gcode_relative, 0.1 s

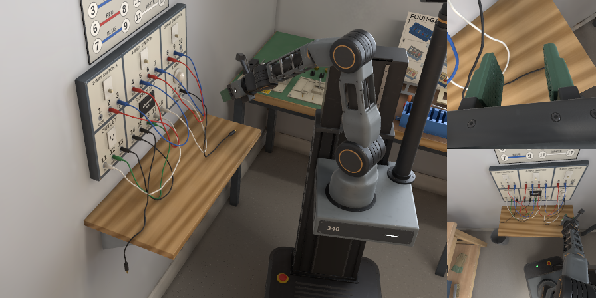R -212 -422 195, -41 -63 -66, -77 63 -12, 46. Base. Camera 1388 -236 1213, -78 -10 -62, -15 99 3

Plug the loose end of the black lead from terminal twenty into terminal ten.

G91 G1 X-0.9 Y6.5 Z-1.0 A0.9 B-0.8 C-3.6 S46.0
